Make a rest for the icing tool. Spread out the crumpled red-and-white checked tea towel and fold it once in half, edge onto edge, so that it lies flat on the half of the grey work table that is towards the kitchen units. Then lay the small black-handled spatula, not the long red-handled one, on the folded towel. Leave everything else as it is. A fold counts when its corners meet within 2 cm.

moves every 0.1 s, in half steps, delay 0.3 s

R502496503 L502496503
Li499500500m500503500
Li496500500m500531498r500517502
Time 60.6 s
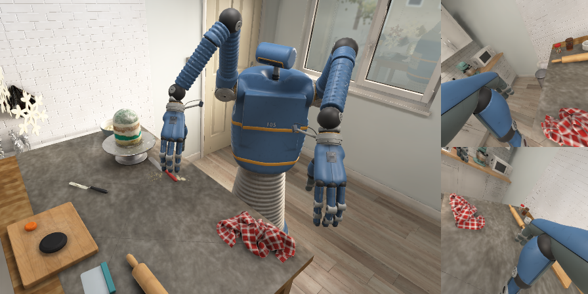C530 R456684535500600500494500400154t526483696i537667699m507668700r478668694e513536606 L594670446500600500506500600154t526517696i537333698m507332700r478331694e639557571

Li493500499m501569477r500566490
Li491500499m503586440r502594454
Lm503563433r504580417
Lm503527451r504538426
hold
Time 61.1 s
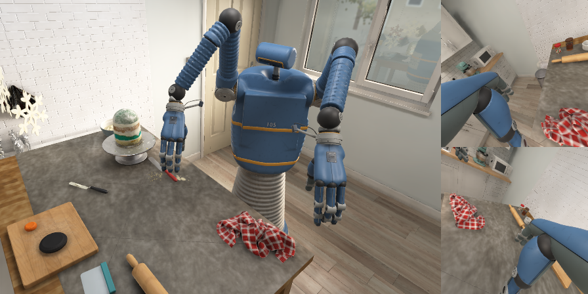C530 R456684535500600500494500400154t526483696i537667699m507668700r478668694e513536606 L594670446500600500506500600142t526517696i533334698m507367695r478356695e639557571

Lm500502490r500500488
Lm500501493
Lm500500495
hold
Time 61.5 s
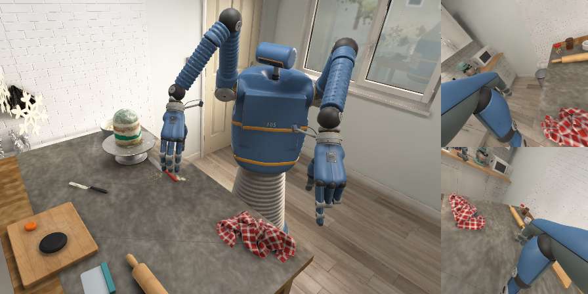C530 R456684535500600500494500400154t526483696i537667699m507668700r478668694e513536606 L594670446500600500506500600111t527518696i527333697m511429627r482436610e639557571

Ri497500500m500480499r500493501
Ri494500499m500438484r500457498
Ri491500499m502411447r502407463
Ri492500499m504428425r503408423
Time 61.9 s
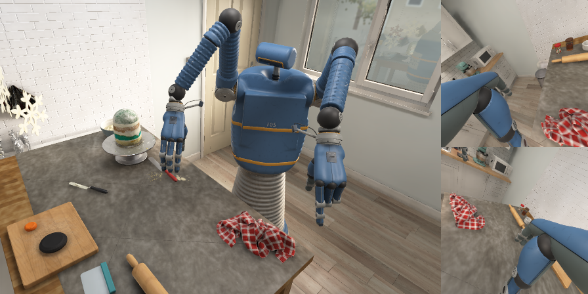C530 R456684535500600500494500400154t526483696i537667699m507668700r478668694e513536606 L594670446500600500506500600111t526518696i527333697m511430620r481436607e639557571

Rm503466440r501448423
Rr501486455
Rm500499492r502498488
Rr501499492
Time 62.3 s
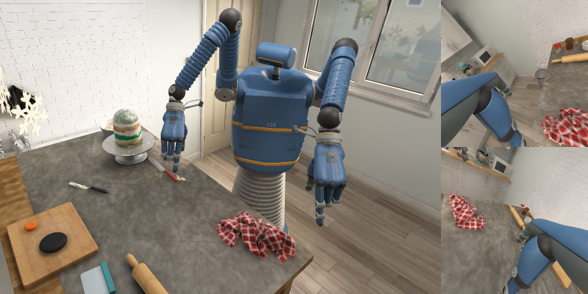C530 R456684535500600500494500400114t526483696i528667698m509578650r480577658e513536606 L594670446500600500506500600111t526518696i527333697m511430620r481436607e639557571

hold
hold
hold
R508498497t500506502i500486503 Lt500494502i500514502
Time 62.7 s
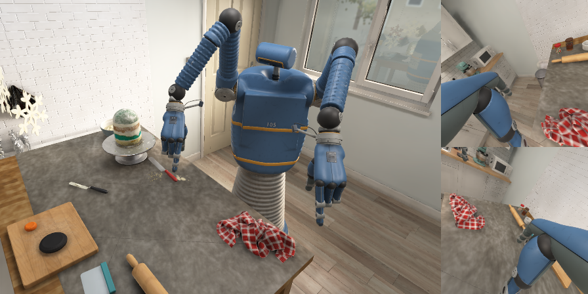C530 R456684535500600500494500400110t526482696i526667697m510570620r482563612e513536606 L594670446500600500506500600111t526518696i527333697m511430620r481436607e639557571

R513502490500498500500t500511502i500480503 Lt500489502i500519502
R525506476500494500500t500511501 Lt500489501i500517501
R536510465500490500500t500512500i500490500 Lt500488500i500513500
R548516451498486501500t500510499i500491499 Lt500490499i500513500
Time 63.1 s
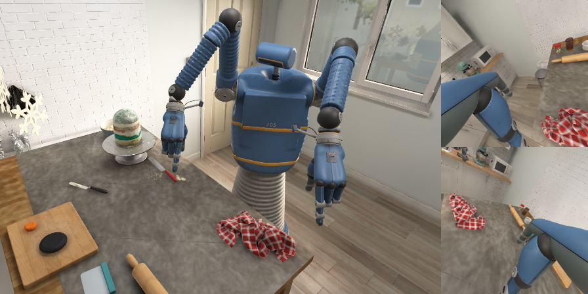C530 R456684535500600500494500400104t527485697i526659699m510570620r482564607e513536606 L594670446500600500506500600104t527515697i527342699m511430620r481436607e639557571

R556520442498486501500t500512500i500491499 Lt500488500i500513500
R561522435498484501500t500513500i500490500 Lt500487500i500513500
R564522433498484501500t500513500i500487500 Lt500487500i500513500
R564522433497482500500t500512500i500487500 Lt500488500i500512500
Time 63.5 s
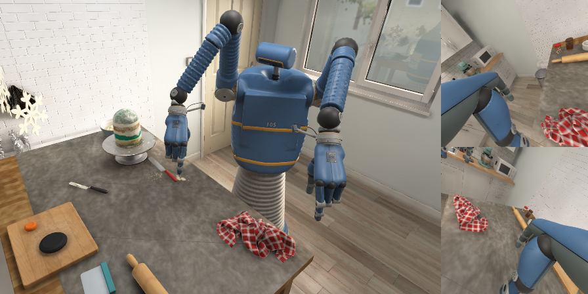C530 R462687528500600501499501400079t527501698i526641700m510570620r482564607e514538603 L594670446500600500506500600078t527499698i527361700m511430620r481436607e639557571

R566522432497482500500t500511500i500488500 Lt500489500i500512500
R565522430497482500500t499511500i500488500 Lt500489500i500511500
R565522430497484500500t500510500i501488500 Lt499490500i500511500
R565522430497484500500t500510500i501488500 Lt500490500i501511500
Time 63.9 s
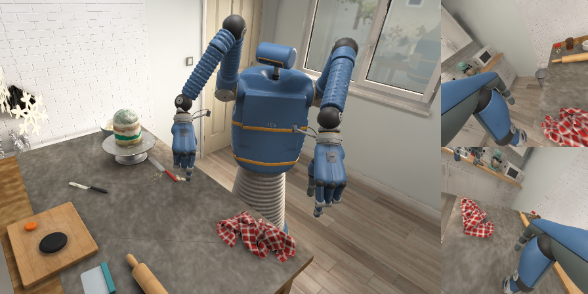C530 R470691519499600501507501400059t527514698i526628700m510570620r482564607e517542597 L594670446500600500506500600057t527485698i527375700m511430620r481436607e639557571

R566522432497484500500t500510500i501490500 Lt500490500i500504500
R566522432497482500500t500510500i500495500 Lt500489500i500505500
R566522432497482500500t500511500i500497500 Lt500487500i500503500
R565522430496482498500t500503500i500496500m500500499 Lt500497500i500504500m500500499r500500499
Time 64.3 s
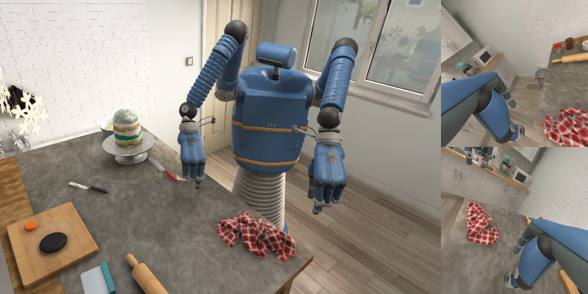C530 R481695506499600501518501402037t527529698i528613700m510570620r482564607e519547590 L594670446500600500506500600036t526471698i528390700m511430620r481436607e639557571

R563522431496484498500t501508499i501488498m500500496r500501496 L502498503t501492498i502512498m500500496r500499496
R565522430496484498500t500501500i500498500m501500500r500501500 Lt500501500i500501500m499500500r501500500
R563522431497484500500t501510498i501493498m500500498r500500498 Lt501492499i501506499m500500499r500500499
R563526434497484500500t500501501i499506501m500500503r500500502 Lt500501501i499494501m500500502r500500502
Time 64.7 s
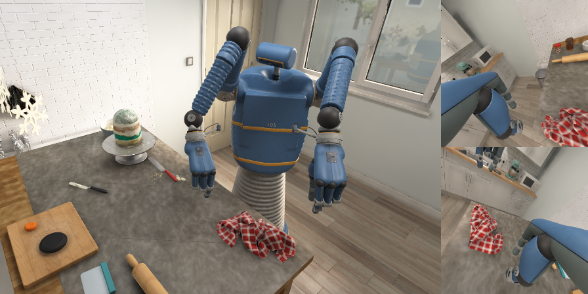C530 R492700494500600501528501404025t526538698i528608700m510570619r482564606e522552583 L594670446500600500506500600023t527461698i528394700m511430619r481436606e639556572

R560530437497486500500 Lt500498500i499500500
R553540444497488500500t499497501r500500502 Lt499501501i499495501
R545550450496492501500 Lm500500501
R538562461
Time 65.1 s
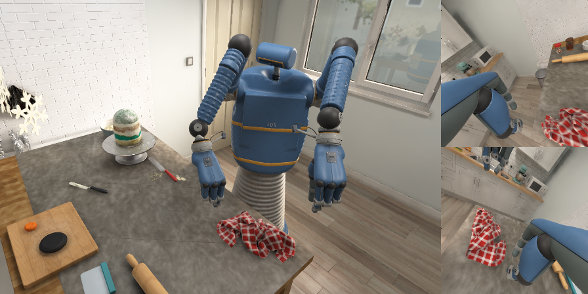C530 R502704483500600502537501407017t527544697i529604699m511570618r482565605e524559577 L594670446500600500506500600017t527456697i529397699m511430619r482435606e639556572

R531572468
R525576476
R521574481
R516570485497500500500
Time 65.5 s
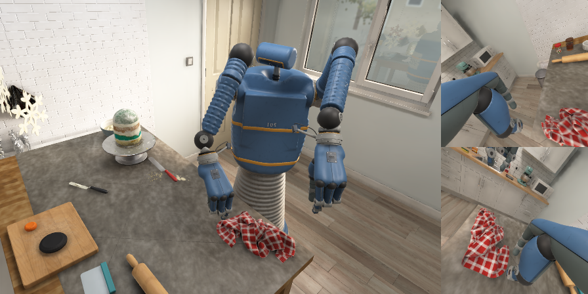C530 R509713474500600501541501409021t527542698i528607700m511570620r482565607e526567570 L594670446500600500506500600020t527457698i528394700m511430620r482435606e639556572

R513562490
R506552495
R503540500
R501528502
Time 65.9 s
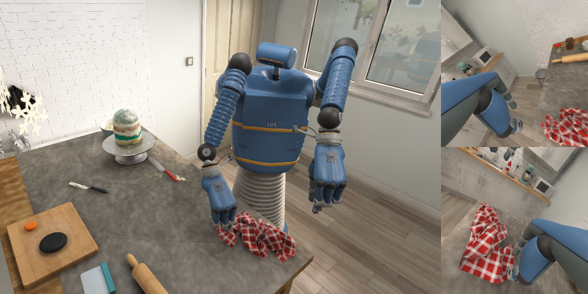C530 R512726471500600501541501409021t526542698i528607700m511570620r482565607e525576564 L594670446500600500506500600020t527457698i528394700m511430620r482435606e639556572

R501516502497500500500
hold
hold
R501498504
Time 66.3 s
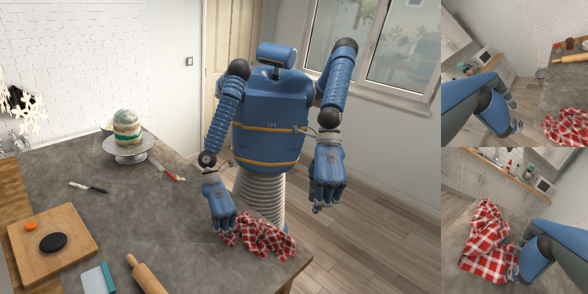C530 R513733470500600501541501409021t526542698i528607700m511570620r482565607e524581560 L594670446500600500506500600020t527457698i528394700m511430620r482435606e639556572

hold
hold
hold
hold
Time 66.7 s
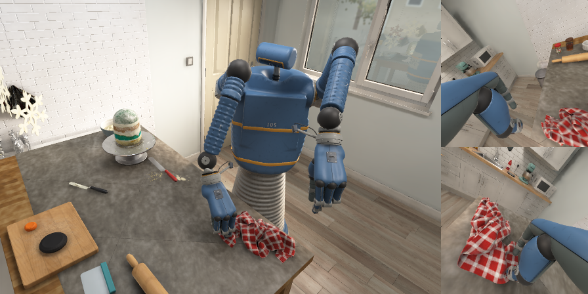C530 R513734470500600500541500409021t526542698i528607700m511570620r482565607e523582560 L594670446500600500506500600020t527457698i528394700m511430620r482435606e639556572

R502496503
R504494505 L502494506
hold
hold
L504494505
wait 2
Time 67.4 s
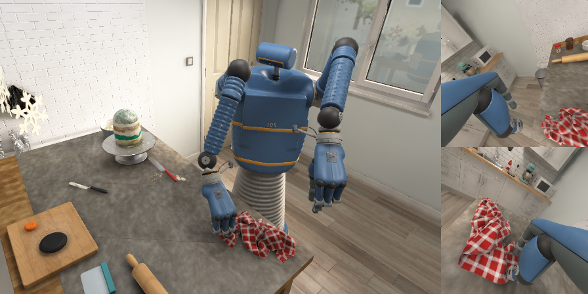C530 R513733470500600500541500409021t526542698i528607700m511570620r482565607e523582560 L594670447500600500506500600020t527457698i528394700m511430620r482435606e639556572

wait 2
R501498504
R501502504
R502504503
R502506503
R502504503
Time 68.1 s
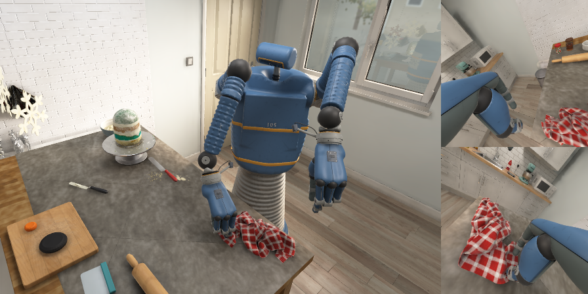C530 R513733470500600500541500409021t526542698i528607700m511570620r482565607e523582560 L594670447500600500506500600020t527457698i528394700m511430620r482435606e639556572

R502504503
R502504503
hold
Ri499501500
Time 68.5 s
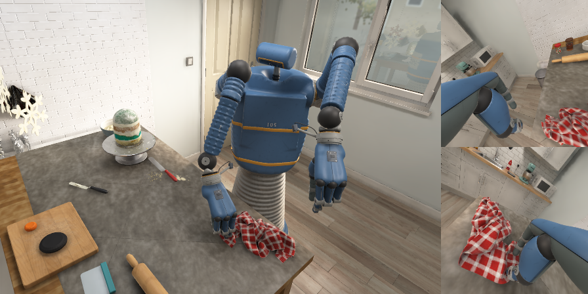C530 R513734470500600500542500409021t526542698i528607700m511570620r482565607e523583559 L594670447500600500506500600020t527457698i528394700m511430620r482435606e639556572

hold
R501504504
Rt500505500i500496500
hold
R501502504t500505500
Rt500505500i500495500
hold
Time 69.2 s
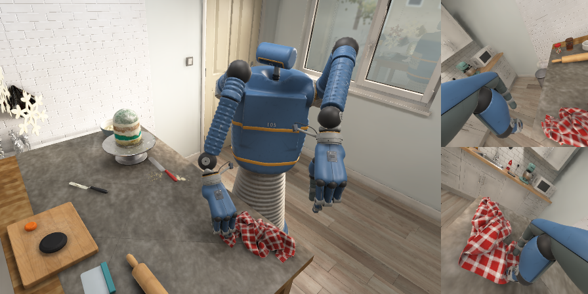C530 R513735470500600500542500409021t526542698i528607700m511570620r482565607e523583559 L594670447500600500506500600020t527457698i528394700m511430620r482435606e639556572

Rt500505500i500495500
Rt500505500i501494500
Rt500505500i501494500
Rt500505500i501494500
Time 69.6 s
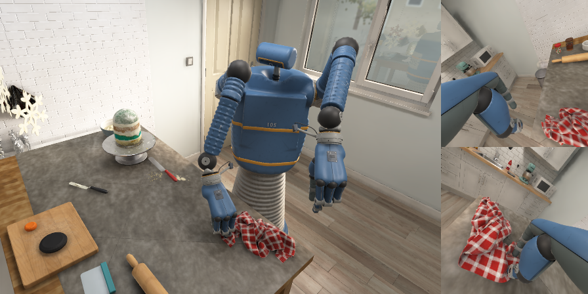C530 R513734470500600500541500409012t526548698i528602700m511570620r482565607e523583559 L594670447500600500506500600020t527457698i528394700m511430620r482435606e639556572

R502504506t500505500i501494500
Rt500505500i500494500
Rt500505500i501493500
Rt500505500i501493500
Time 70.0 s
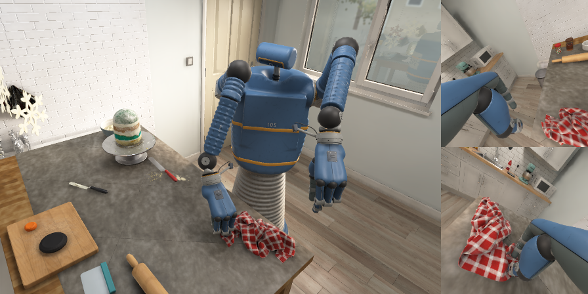C530 R513734470500600499541499409004t526553698i529597700m511570620r482565607e523583559 L594670447500600500506500600020t527457698i528394700m511430620r482435606e639556572

Rt500505500i501492500
R500504507t500506500i501492499
Rt500506499i501491498
Rt501504499i501494499
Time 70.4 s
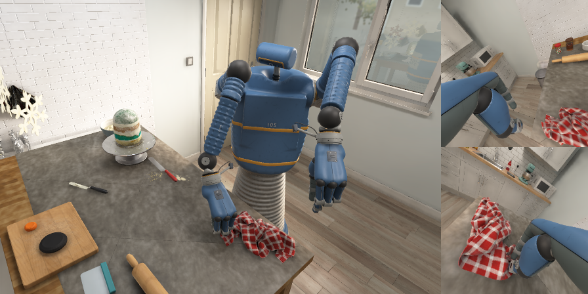C530 R513734470500600499541499409000t526558698i530590701m511570620r482565607e523583559 L594670447500600500506500600020t527457698i528394700m511430620r482435606e639556572

R501502504t501513496i502485495m500500497r500500497
Rt502522493i504477492m500499495r500500495
Rt503527490i505473489m500499495
R501504504t503529490i505473490m500500495r500500495
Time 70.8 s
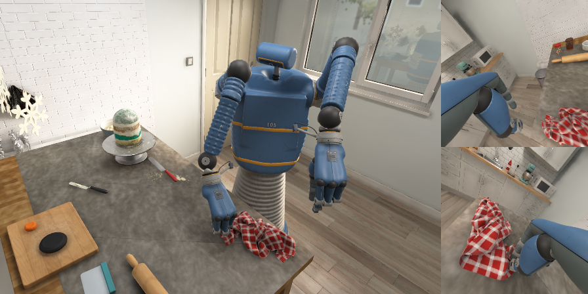C530 R513734470500600499541499409000t526561699i530586701m511570620r482565607e523583559 L594670447500600500506500600020t527457698i528394700m511430620r482435606e639556572

Rm500500495r500500495
Rm500500495
R501502504m500500495r500501496
Rm500500495r500501496
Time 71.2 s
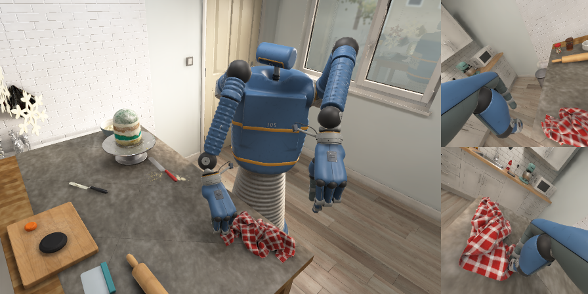C530 R513734470500600500541500409000t527559699i532583700m511569614r482565601e523583559 L594670447500600500506500600020t527457698i528394700m511430620r482435606e639556572

Rm500500495r500501496
Rm500500495r500501496
Rm500501496r500501497
Rm500502497r500502497
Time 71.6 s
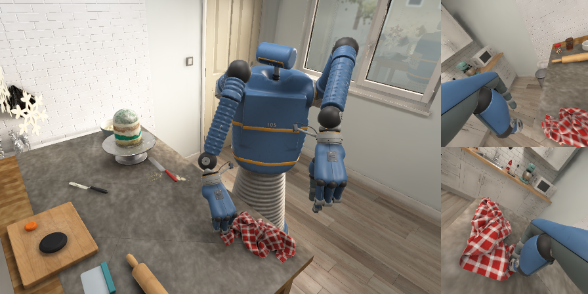C530 R513734470500600500541500409000t527560699i531583700m511569608r482566596e523583559 L594670447500600500506500600020t527457698i528394700m511430620r482435606e639556572

R501500504m500502498r500502498
R501494504
R501484504
R501472504
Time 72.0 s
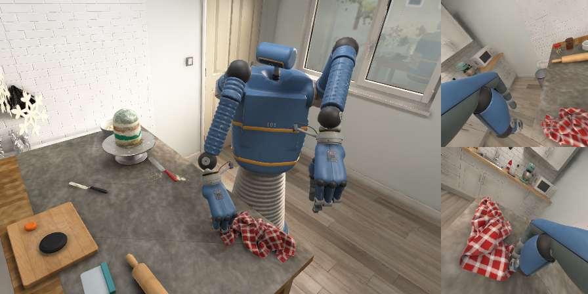C530 R513734470500600500541500409000t527560699i531583700m511570602r482567591e523583559 L594670447500600500506500600020t527457698i528394700m511430620r482435606e639556572

R501454504 L501496504
R501440504497500500500 L502492506500500503500
R502424506496500498500 L500488507499500506500
R500408507493502498500 L499484508499500508500
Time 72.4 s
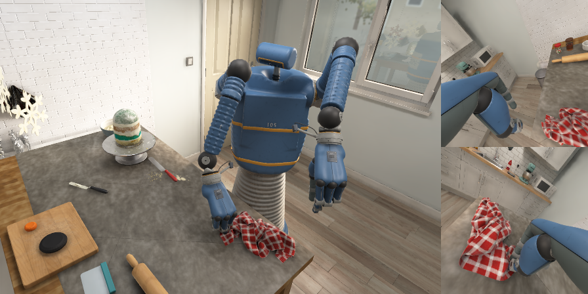C530 R513733470500600500541500409000t527560699i531583700m511572601r482569590e523581560 L594670447500600500506500600020t527457698i528394700m511430620r482435606e639556572

R500392507492502496500 L499480511500500513500
R499382508489502496500 L497474512501500514500
R499374508485502494500 L497468515502500519500
R500368510484502492500 L496462518501500522500
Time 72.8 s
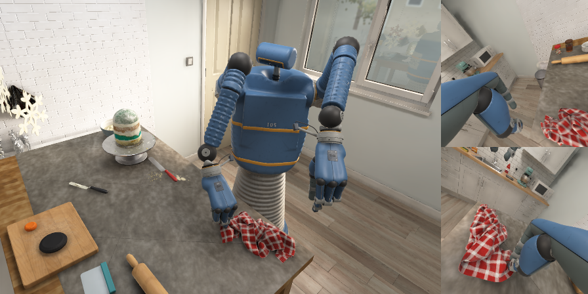C530 R513722470501600497541497409000t527560699i531583700m511572601r482569590e524574565 L594669447498600500506500600020t527457698i528394700m511430620r482435606e640555573

R499364511481502492500 L496460518501500524500
R499360511481502492500 L495456519502500526500
R500358513478502491500 L493456520504500528500
R499358511480504490500 L494458522504500528500
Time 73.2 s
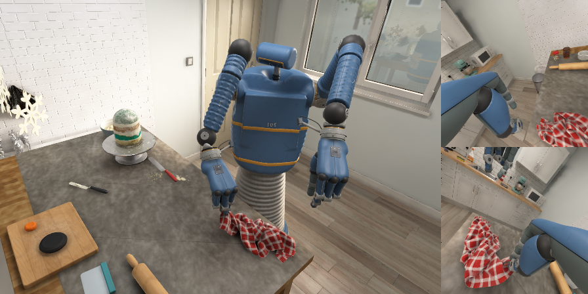C530 R513703471503599489540489409000t527560699i531583700m511572601r482569590e524562574 L592665449489599501506500600020t527457698i528394700m511430620r482435606e647553574

R499360511480504490500e495450562 L493456520502500529500
R499360511480502490500 L494456522501500527500
R499360511478502491500 L493456520501500527500
R499358511478502491500 L495458519502500526500
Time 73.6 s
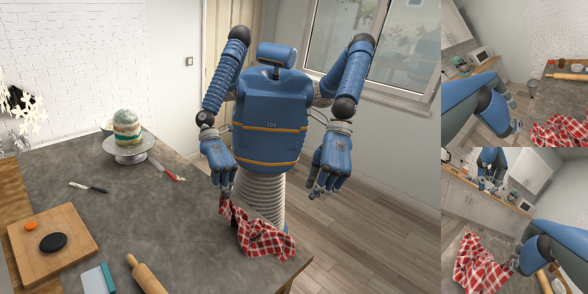C530 R512681472507597477537476410000t527559699i531583700m511572601r482569590e523550587 L590658452475597501506500600020t527457698i528394700m511430620r482435606e659551575

R496358511478504491500 L493460520504500528500
R496358511481502492500 L493462520504500528500
R497360510481502492500e494470558 L491462522502500526500
R497360510482502493500 L491462522502500526500
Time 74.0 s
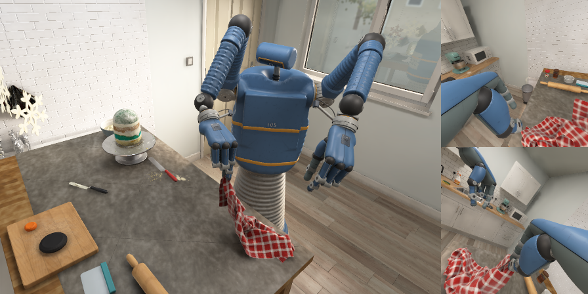C530 R512658472511593465534463413000t527559699i531583700m511572601r482569590e523541600 L588651455461592501506501600020t527457698i528394700m511430620r482435606e670551577

R497360510482502493500 L489462521501502524500
R497360510484502492500 L491464522503502523500
R499358508484502492500 L491466522503502523500
R499358508484502492500 L491464522503500523500
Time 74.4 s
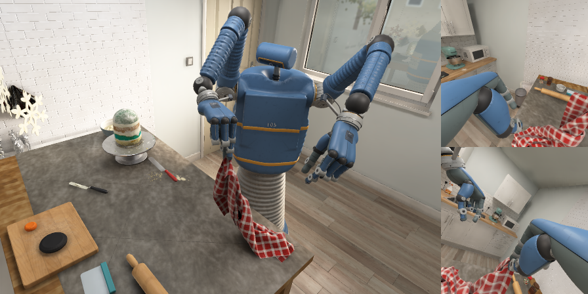C530 R512635473514588455531452418000t526559699i531583700m511572601r482569590e523534612 L586645458448586502506501600020t526457698i528394700m511430620r482435606e680553577

R499358508484502495500e501486544 L490466523503500523500
R499358508484502495500e526494531 L489466521503500523500
R497360510484502495500e561504511 L489464521501500524500
R499360508482502493500e586514494 L489466521501500524500
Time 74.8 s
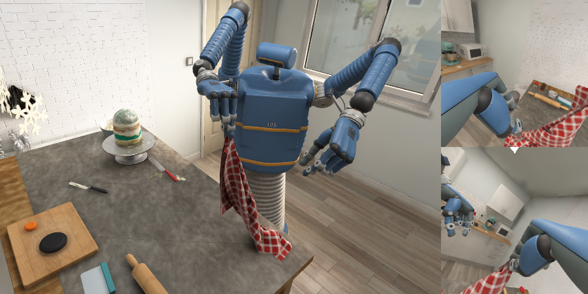C530 R511613474517583447528444422000t526559699i531583700m511572601r482569590e522530624 L584639461438578504506500600020t526457698i528394700m511430620r482435606e690555578

R499360508482502493500e590520486 L491466522500500523500
R500360507482504493500e579520482 L489466521501500522500
R499362508485504494500e563520484 L490468523501502522500
R497364510485504494500e548516483 L487466523503502523500
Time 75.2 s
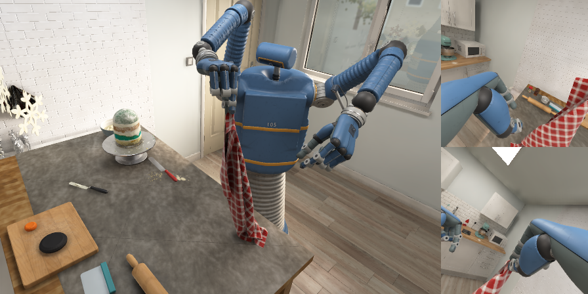C530 R511590474519578440525437427000t526559699i531582700m511572601r482569590e530529631 L582634464428570504506500600020t526457698i528394700m511430620r482435606e697558578

R496374508485502494500e535514483 L489470521501502522500
R496386508486502495500e522510483 L489472519502500519500
R496406505486502495500e513508485 L491476515502500516500
R496422505488502497500e506506485 L490480513503500513500
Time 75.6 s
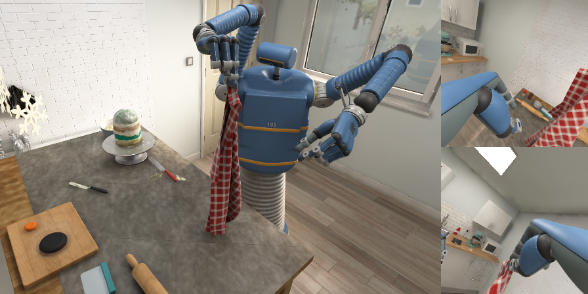C530 R511568475520572433522430432000t526559699i531582700m511572601r482569590e542531631 L580628467421561504506501600020t526457698i528394700m511430620r482435606e705562578

R496442505e503506485 L491486512
R496458505493502498500 L495488509500502507500
R496474505
L498494504
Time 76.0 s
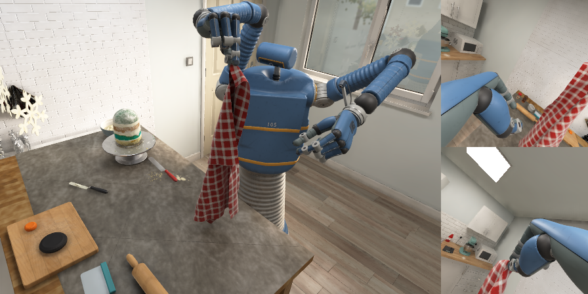C530 R511551475521567429519426436000t526559699i531582700m511572601r482569590e546532631 L578624469415553505505500600020t526457698i528394700m511430620r482435606e710566578

hold
hold
hold
hold
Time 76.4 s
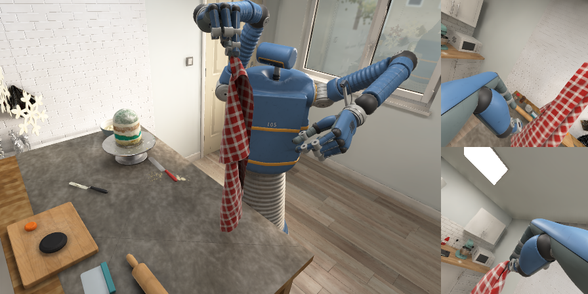C530 R511546475521565427518424438000t526559699i531582700m511572601r482569590e546533631 L577623470414550505506500600020t526457698i528394700m511430620r482435606e712568578

hold
R495498504 L494496505
hold
hold
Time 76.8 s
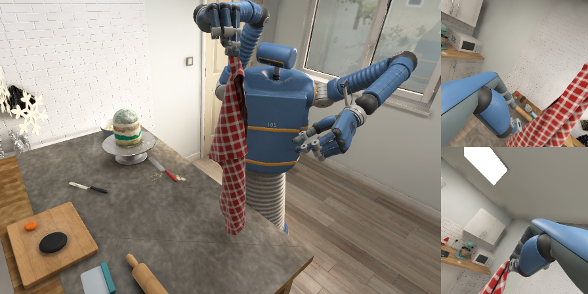C530 R511546475521565427518424438000t526559699i531582700m511572601r482569590e547533631 L577623470414550505506500600020t526457698i528394700m511430620r482435606e712569577

hold
R496496505
hold
hold
